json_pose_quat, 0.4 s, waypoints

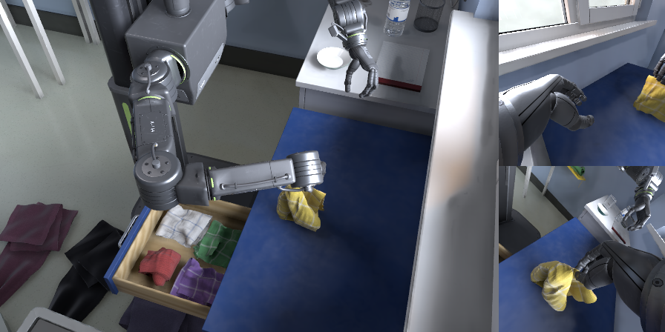R 470 -268 269, 1 1 -100, -7 100 1, 0, tips 13 38 102, 18 48 105, 3 47 104, -10 43 102, -23 45 92. L 532 26 334, -14 -56 -82, -95 31 -5, 29, tips 13 -19 104, 18 -60 105, 3 -60 105, -10 -61 102, -23 -62 91. Base. Camera 606 -992 1217, -23 60 -77, 95 32 -3
{"right": {"position": [0.470, -0.268, 0.269], "rotation": [0.004, -0.037, 0.999, 0.004], "gripper": 0.000, "thumb": [0.013, 0.038, 0.102], "index": [0.018, 0.048, 0.105], "middle": [0.003, 0.047, 0.104], "ring": [-0.010, 0.043, 0.102], "little": [-0.023, 0.045, 0.092]}, "left": {"position": [0.532, 0.026, 0.334], "rotation": [0.229, 0.554, -0.776, 0.197], "gripper": 0.029, "thumb": [0.013, -0.019, 0.104], "index": [0.018, -0.060, 0.105], "middle": [0.003, -0.060, 0.105], "ring": [-0.010, -0.061, 0.102], "little": [-0.023, -0.062, 0.091]}, "base": [0.000, 0.000, 0.000]}

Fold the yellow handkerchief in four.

{"right": {"position": [0.385, -0.328, 0.269], "rotation": [-0.002, -0.052, 0.999, -0.005], "thumb": [0.014, 0.050, 0.096], "index": [0.017, 0.037, 0.101], "middle": [0.004, 0.043, 0.103], "ring": [-0.010, 0.044, 0.102]}, "left": {"rotation": [0.223, 0.557, -0.776, 0.195], "middle": [0.003, -0.060, 0.106]}}
